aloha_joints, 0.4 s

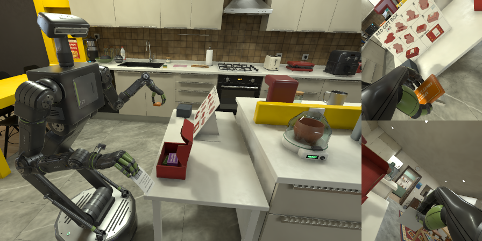R joints -21 6 11 130 24 -19 -13, 447 -270 904, 81 0 -58, 58 0 81, 0, tips 15 39 123, 21 51 125, 4 52 124, -12 53 122, -27 50 109. L joints -9 34 59 106 -124 98 148, 287 561 867, -1 -1 -100, -100 0 1, 50, tips 15 -14 124, 21 -79 125, 4 -79 125, -13 -75 121, -27 -75 110. Torso joints 393. Base. Camera 714 -808 1394, -16 89 -43, 98 18 2
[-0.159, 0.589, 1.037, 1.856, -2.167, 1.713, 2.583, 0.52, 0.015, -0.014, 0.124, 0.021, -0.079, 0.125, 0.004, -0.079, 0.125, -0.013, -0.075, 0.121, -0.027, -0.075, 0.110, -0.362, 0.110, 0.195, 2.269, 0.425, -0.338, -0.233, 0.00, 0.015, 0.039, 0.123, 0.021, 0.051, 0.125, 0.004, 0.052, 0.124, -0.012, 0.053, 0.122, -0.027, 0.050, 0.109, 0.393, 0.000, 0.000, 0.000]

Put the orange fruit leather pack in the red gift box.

[-0.159, 0.590, 1.037, 1.856, -2.166, 1.714, 2.583, 0.36, 0.016, -0.027, 0.123, 0.021, -0.071, 0.125, 0.005, -0.074, 0.124, -0.013, -0.076, 0.121, -0.027, -0.075, 0.109, -0.362, 0.109, 0.195, 2.270, 0.425, -0.337, -0.233, 0.00, 0.015, 0.042, 0.122, 0.020, 0.048, 0.124, 0.004, 0.050, 0.123, -0.012, 0.052, 0.122, -0.027, 0.049, 0.109, 0.393, 0.027, -0.036, 0.058]
